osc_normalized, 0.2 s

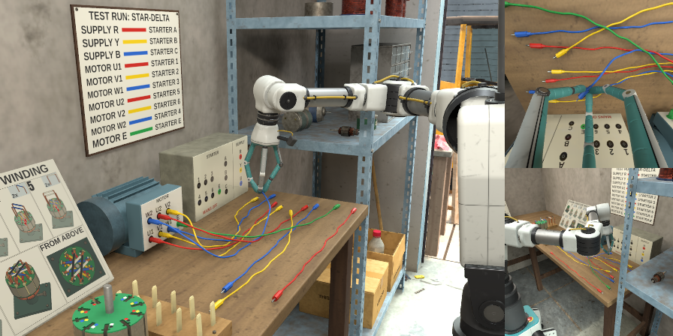R 609 -341 92, 14 -5 -99, 59 81 4, 6, tips 0 -14 198, 6 4 197, -6 4 198. Base. Camera 74 900 533, 40 -88 -27, -91 -41 -1

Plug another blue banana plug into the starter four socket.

[0.092, 0.137, -0.010, -0.039, -0.029, 0.299, 1.00, 0.000, 0.000, 0.000, 0.000, 0.000, 0.000, 0.000, 0.000, 0.000, 0.000, 0.000, 0.000]
